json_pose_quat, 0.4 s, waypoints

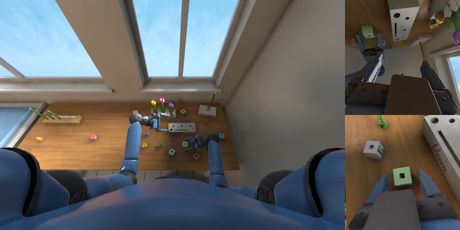R 402 -104 809, 10 70 -71, 99 -14 0, 72. L 501 37 962, 22 -79 -57, 93 1 36, 94. Base. Head 0 56. Camera 101 0 1660, 56 0 -83, 0 -100 0
{"right": {"position": [0.402, -0.104, 0.809], "rotation": [0.252, -0.699, -0.603, -0.289], "gripper": 0.072}, "left": {"position": [0.501, 0.037, 0.962], "rotation": [0.425, 0.678, 0.568, -0.192], "gripper": 0.094}, "base": [0.000, 0.000, 0.000], "head": [0.001, 0.981]}

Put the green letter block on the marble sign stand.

{"right": {"position": [0.403, -0.101, 0.802], "rotation": [0.251, -0.700, -0.603, -0.290], "gripper": 0.032}}
